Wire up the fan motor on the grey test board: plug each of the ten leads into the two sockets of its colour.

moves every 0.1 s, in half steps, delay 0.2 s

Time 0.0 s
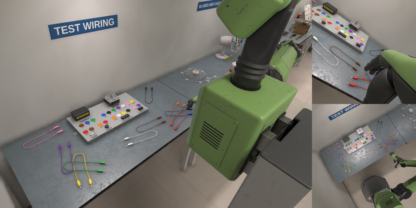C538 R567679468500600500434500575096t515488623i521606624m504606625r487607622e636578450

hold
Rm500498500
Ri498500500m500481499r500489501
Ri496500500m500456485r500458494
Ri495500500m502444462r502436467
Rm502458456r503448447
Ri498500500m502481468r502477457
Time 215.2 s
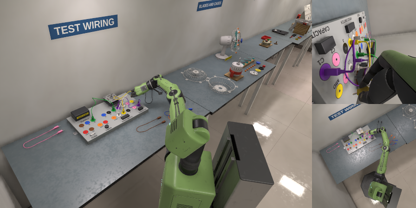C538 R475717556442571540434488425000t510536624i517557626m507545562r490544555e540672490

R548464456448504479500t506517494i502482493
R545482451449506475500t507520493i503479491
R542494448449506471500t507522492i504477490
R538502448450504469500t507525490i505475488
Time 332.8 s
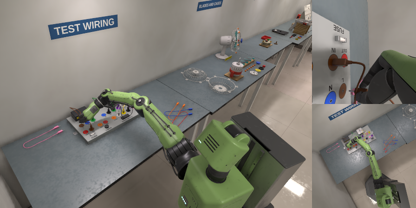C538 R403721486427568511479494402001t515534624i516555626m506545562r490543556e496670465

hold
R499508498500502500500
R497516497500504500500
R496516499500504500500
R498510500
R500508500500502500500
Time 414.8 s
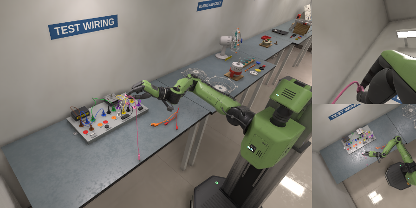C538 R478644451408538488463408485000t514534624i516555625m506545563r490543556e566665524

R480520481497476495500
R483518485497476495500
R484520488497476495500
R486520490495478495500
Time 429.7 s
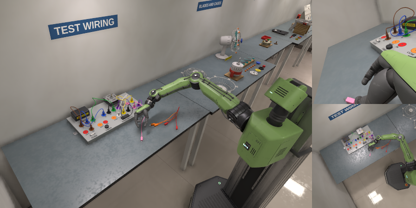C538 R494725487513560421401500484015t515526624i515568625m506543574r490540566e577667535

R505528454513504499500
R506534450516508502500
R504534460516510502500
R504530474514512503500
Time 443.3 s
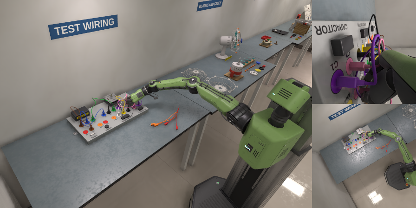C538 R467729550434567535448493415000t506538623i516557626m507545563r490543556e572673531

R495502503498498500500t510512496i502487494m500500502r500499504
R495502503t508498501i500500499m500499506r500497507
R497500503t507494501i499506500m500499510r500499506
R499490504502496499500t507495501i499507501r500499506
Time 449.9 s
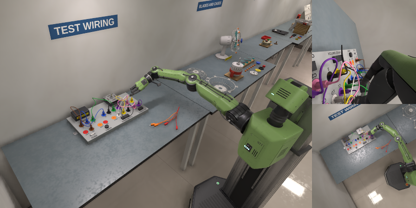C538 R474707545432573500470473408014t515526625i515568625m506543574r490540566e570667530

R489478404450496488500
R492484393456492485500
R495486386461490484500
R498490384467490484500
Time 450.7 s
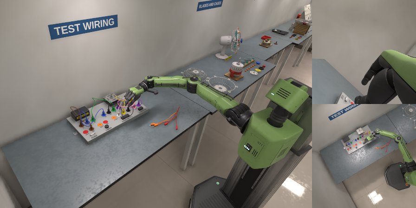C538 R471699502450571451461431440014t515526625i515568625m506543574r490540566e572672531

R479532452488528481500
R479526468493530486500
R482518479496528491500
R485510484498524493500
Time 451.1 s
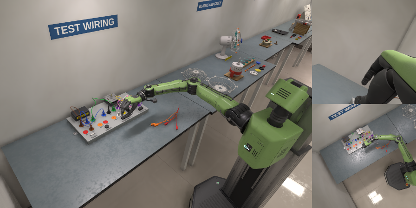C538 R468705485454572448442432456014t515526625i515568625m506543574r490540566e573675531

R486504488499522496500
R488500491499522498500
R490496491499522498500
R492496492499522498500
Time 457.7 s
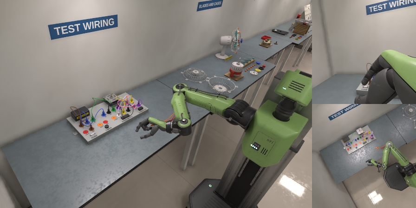C538 R493689436426562473440458568014t515526625i515568625m506543574r490540566e548671504

B500500441
B500500434
B500500429
B500500428
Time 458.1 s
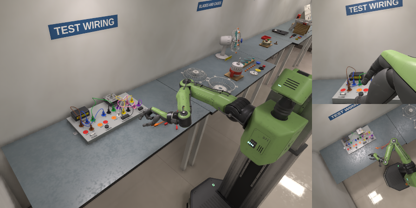C538 R497689461423562485452458577014t515526625i515568625m506543574r490540566e560670518

B500500429
B500500433
B500500440
B500500450
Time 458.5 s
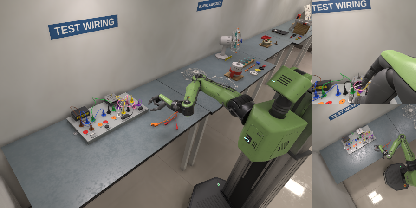C538 R507689494422562502469458585014t515526625i515568625m506543574r490540566e581670536

B500500462
B500500476
B500500489
R499498498
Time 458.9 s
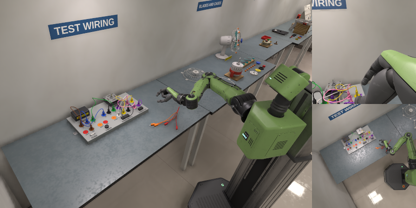C538 R518689514423562513482458589014t515526625i515568625m506543574r490540566e599670546

hold
R500500500
hold
hold
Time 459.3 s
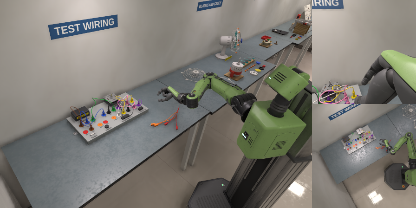C538 R519689515423562514483458589014t515526625i515568625m506543574r490540566e601671547

R504518501497502497500
R508538500492504492500
R512558495489502487500
R517572490490498483500
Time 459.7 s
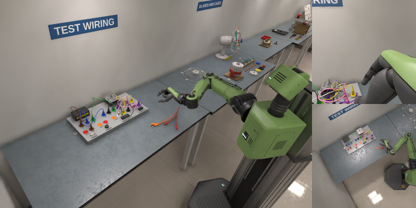C538 R519692515424564514483460590014t515526625i515568625m506543574r490540566e602672547

R524580485493494480500
R529584484493492478500
R524578487493492480500
R516570492494494484500
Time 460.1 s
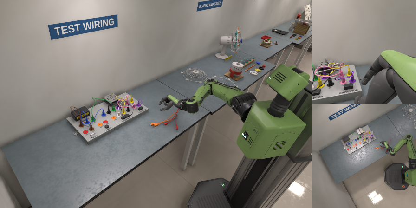C538 R524708513433574507476469592014t515526625i515568625m506543574r490540566e606682545

R508558494492494490500
R499544496491496494500
R499524498495498497500
R499508498
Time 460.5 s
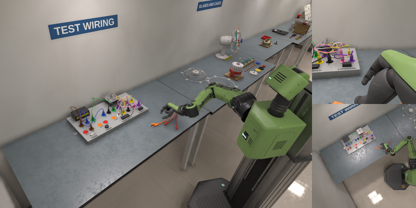C538 R527722511441581500469477592014t515526625i515568625m506543574r490540566e611688544

hold
hold
hold
hold
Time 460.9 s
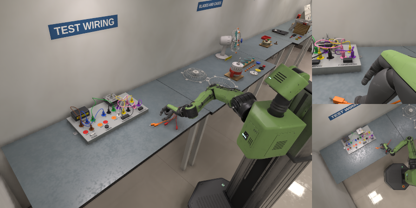C538 R527725511442581498468479592014t515526625i515568625m506543574r490540566e612690543

hold
R502498500
hold
R500500500
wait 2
R483508496493500504500
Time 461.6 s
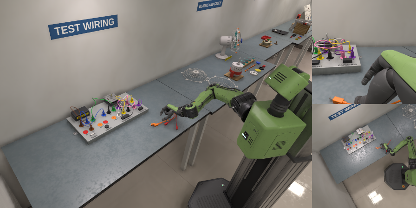C538 R527724511442581498468479592014t515526625i515568625m506543574r490540566e612690544

R463516491484500508500
R445524488476498513500
R435532486474496514500
R441538488477496511500
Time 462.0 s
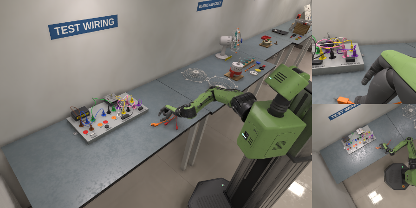C538 R523726510439579493469484594014t515526625i515568625m506543574r490540566e613695541

R455538489482496506500
R473532493489498501500
R486524499496498499500
R494512500498498500500
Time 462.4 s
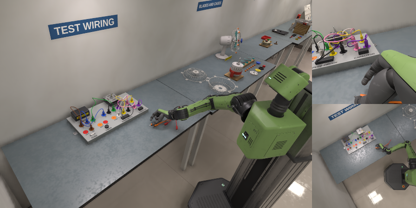C538 R510734507434572478467498594014t515526625i515568625m506543574r490540566e613708533

R500504500
R508502500
R513500499
R515500499
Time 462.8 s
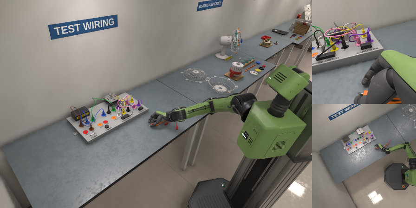C538 R509737506435572476466500594014t516527625i515568625m506543574r490540566e613710531

R517500498500500498500
R517500496
R513500497t498499500
R510502502
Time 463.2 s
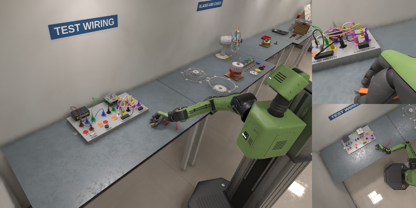C538 R512737506435572476466500594014t516527625i515568625m506543574r490540566e614708533

R506502508
hold
hold
Rt497501499
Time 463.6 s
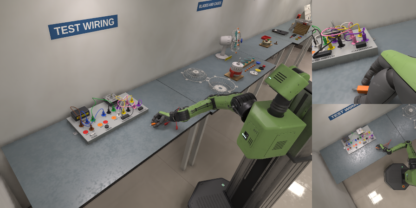C538 R514737506435572476466500594015t516526625i515567625m506543574r490540566e616705535

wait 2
R501500504500494502500t497501500
R504498507501490504500t498501500i500499500
R504498507501486504500t500507499i501493499m500500499r500500499
R503500505499484504500t500501500i499500500m500501500r500500501
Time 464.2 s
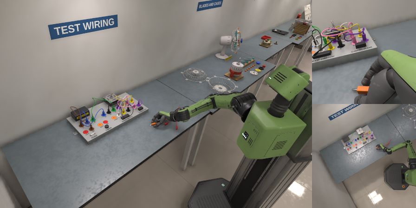C538 R514737507435572475464500593015t515526624i515567625m506543574r490540566e616703537

R501502502498488501500t500499500i499501500r500500501
R502502500500494500500m500500501r500500501
hold
R502500500500498500500
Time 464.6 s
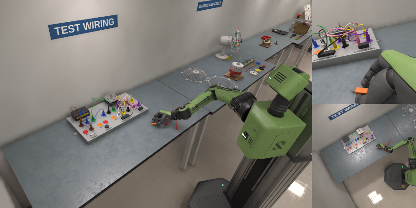C538 R515737508436570468455499589011t515528624i515566625m506544574r490540566e615691544

Rt499498501
R500500500
hold
Rt499498500
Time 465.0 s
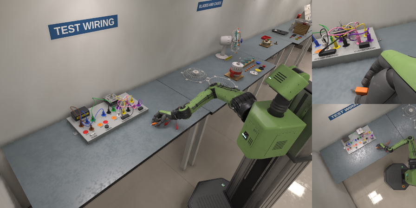C538 R515737508437570467454500589013t515527624i515567625m506544575r490540567e615688545

Rt499504500i500496500
Rt499505500i500495500
Rt500505500
Rt500506500i501495500
Rt499506500i500495500
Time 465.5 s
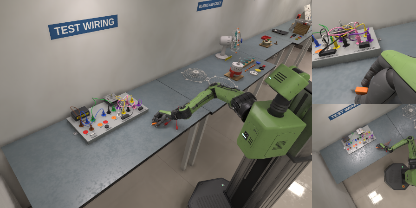C538 R515737508437570467453500589010t515529625i515564625m506543575r490540567e615688545

Rt499505500i501495500
Rt499506499i501495500
Rt500506498i501495499r500500499
Rt500516494i502486494m500500497r500500497
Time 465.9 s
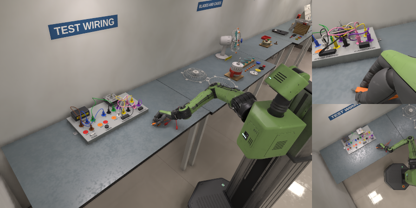C538 R515737508437570467454500589003t516533625i516559626m506543575r490540567e615688545

Rt500517494i502484494
Rt500514495i502488495m500500497r500500497
Rm500500497r500500497
Rt501513496m500500497r500500497
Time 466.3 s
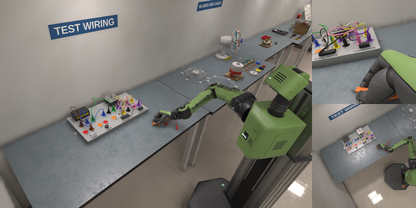C538 R515737508437570467454500589000t516536624i516557625m506544572r490540564e615689544

Rm500500497r500500497
hold
Rm500500497r500501497
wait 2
R495478497508500502500t501512496m500500497r500501498
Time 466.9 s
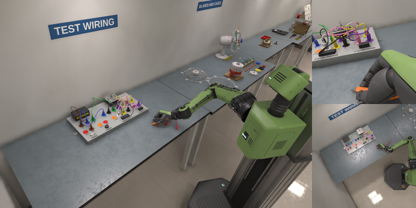C538 R515737508437570467454499589000t516536624i516558625m506544567r490541559e615689544

R489452493516500504500
R484422488523500506500
R483400484529500509500m500501498r500501499
R484388482528500511500t501514495i502486495
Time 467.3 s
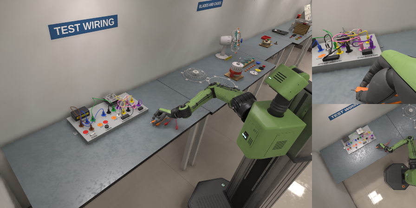C538 R514730507435571473454492588000t516536624i516558625m506544564r490542556e613688545

R484384482526500513500t502517494i503484494
R486382482521500514500t502519493i503481492
R488382481517500516500t502522492i504478491
R490380481514500518500t503524490i505476489
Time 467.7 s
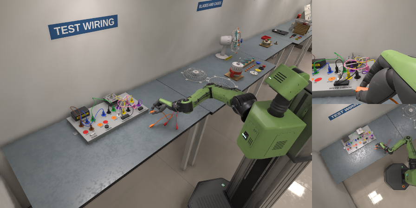C538 R510706504430570488455470584000t516536624i516558625m507545563r490543556e606688543

R490382481512498519500t503527488i505474487
R488384481507496522500
R488384481504496524500
R487384478502494523500
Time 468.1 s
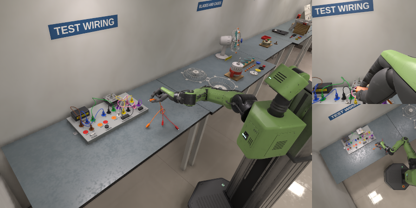C538 R507680499421561493459456580000t516537624i516557625m507545563r490543556e597692538

R485386476500492525500
R482390471498490526500
R480392466496486524500
R472400456494484523500
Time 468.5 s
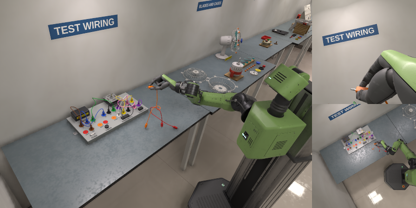C538 R504655494412546489464448578000t516537624i517557625m507545563r490543556e584695530

R462412445493480519500
R447436431493476511500
R436460418493474502500
R429482410497474497500
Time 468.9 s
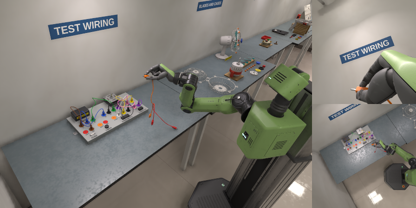C538 R496633483409532475461447575000t516537624i517557625m507545563r490543556e566697512

R430496407500476494500
R435502404504476493500t504526489
R438504400508476492500
R441508399512478493500
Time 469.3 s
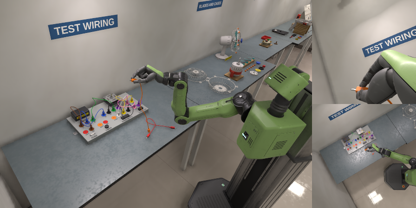C538 R481630462416535458445450567000t516537624i517557625m507545563r490543556e553697485

R443512399516478492500
R443528406523480489500
R446548417530482487500
R450576442535486484500
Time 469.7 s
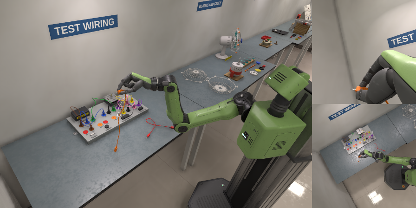C538 R468632439427545449432447551000t517537624i517557625m507545563r490543556e549693463

R453596472537490482500
R458606502540494481500t503523490i504477489
R465606524544496482500t503520492i503479491
R472602545544498482500t502518494i503482493
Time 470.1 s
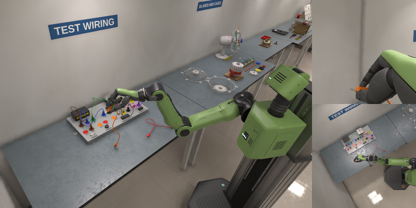C538 R458650429439567458421446529000t517537624i517557625m507545563r490543556e549692454

R478594563543498484500t502511496i502488495
R481584576543498486500t501511496
R484576582543498486500t501512496
R486566591544498488500i501488496
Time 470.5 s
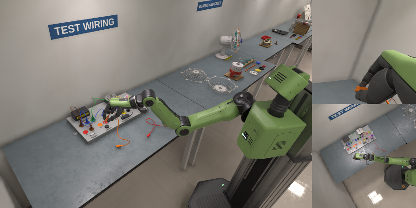C538 R453673441449584482414450509000t517536624i517557625m507545563r490543556e550695459

R488558598544498490500t501514495i501487495
R489550602542498490500t501513496i502488496
R490542607542498490500
R492536609541498492500t501512496
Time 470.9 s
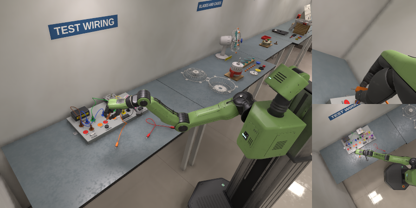C538 R450687462457590510410457493001t517536624i516557625m507545563r490543556e551697469

R492536609541496492500t501515495i502485494
R492540607540496489500t501518494i503482493
R495546604540494487500t501515495i503485494
R500560593539492485500t501517494i503483493
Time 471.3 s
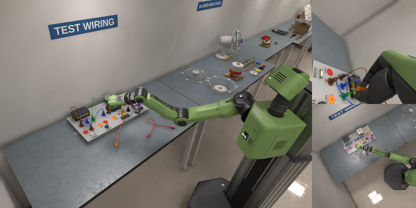C538 R448696487463585537407469479000t517536624i516557625m507545563r490543556e552696480

R502574577535490484500t501520492i503480491
R502580552529488484500t501518493i503482492
R504576526522488485500t501512496i502488496
R504560509515490489500
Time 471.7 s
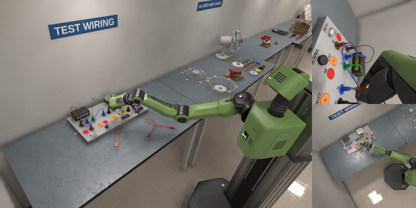C538 R448710506469576557407487466000t517536624i516557625m507545563r490543556e553697487

R504544501510492492500
R502522499
R500506498
R500500498500500500500
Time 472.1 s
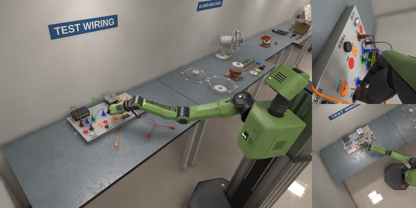C538 R448722509470572563409499459000t517536624i516558625m507545563r490543556e555699488

hold
hold
R500504500
R500510502
R500512502
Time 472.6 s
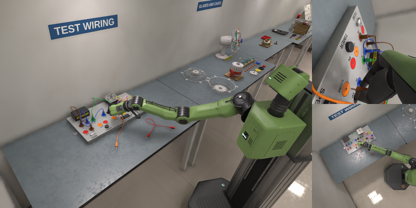C538 R448722509470572563409499458000t517536624i516558625m507545563r490543556e555700487

R500510502t500511496i502487495
R500508500
R500508498
R500508500
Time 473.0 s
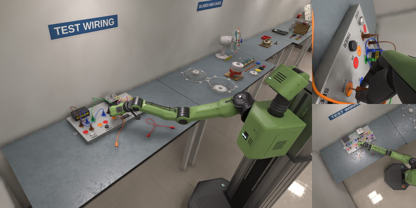C538 R448725509470572563409499459001t517536624i516557625m507545563r490543556e555700487

R500506500
R502506500
R502506500
hold
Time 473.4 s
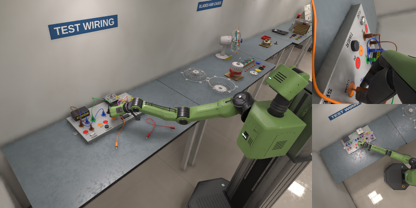C538 R448726509470572563409499458001t517535624i516557625m507545563r490543556e556700487

hold
R500504498505496497500t501516495i503484494
R500506494509492496500t501519493i503481492
R499512496509492496500t502522492i504479491
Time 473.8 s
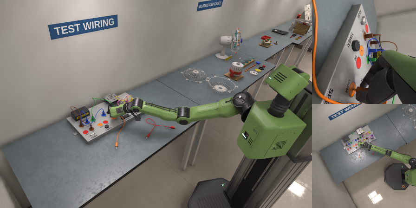C538 R448727509470571563409499458001t517535624i516557625m507545563r490543556e556700487

R502516499509492496500t503524491i505476489
R504520501t503526489i505474487
R504522501
R503526503t504525489
